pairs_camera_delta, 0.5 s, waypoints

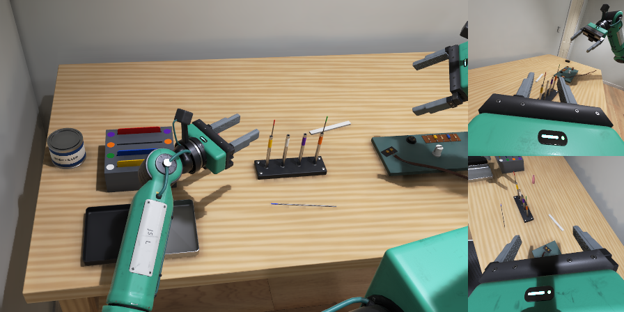R 395 -147 1065, -69 23 68, 17 -87 47, 110. L 20 -59 1039, 76 -41 50, 65 56 -52, 49. Camera 864, 6 -72 -70

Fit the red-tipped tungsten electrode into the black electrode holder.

R: position x=+1 y=+0 z=+1 | L: position x=-2 y=-2 z=-4 rotation rx=+0.2 ry=+0.4 rz=+0.4
